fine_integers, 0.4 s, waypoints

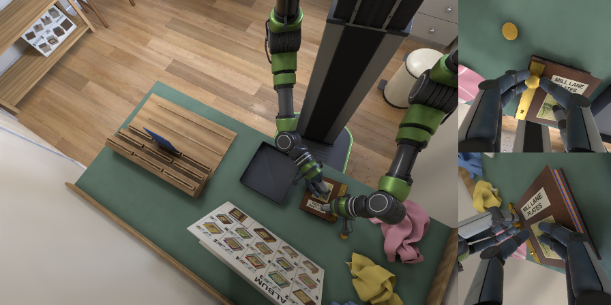R 424 49 59, 40 58 -71, -39 -59 -70, 13, tips 0 -16 146, 12 14 147, -12 14 147. L 470 112 53, 0 0 -100, 13 -99 0, 15, tips 0 15 144, 12 -16 146, -12 -18 146. Base. Camera 677 -95 1011, -29 -23 -93, -36 92 -12
42351,4917,5936,-22770,6929,-2944,1321,0,-1605,14588,1151,1429,14698,-1152,1422,14692,46981,11178,5273,-31334,-2030,-11,1492,0,1528,14404,1151,-1574,14578,-1151,-1774,14637,0,0,0

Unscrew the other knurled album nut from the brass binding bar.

41971,4701,4530,-22673,7040,-2867,3257,0,-1591,14574,1152,3262,15010,-1152,3579,14981,47047,11211,5311,-30749,-6544,62,113,0,-457,13517,1151,-108,13981,-1152,234,13776,53,63,-2
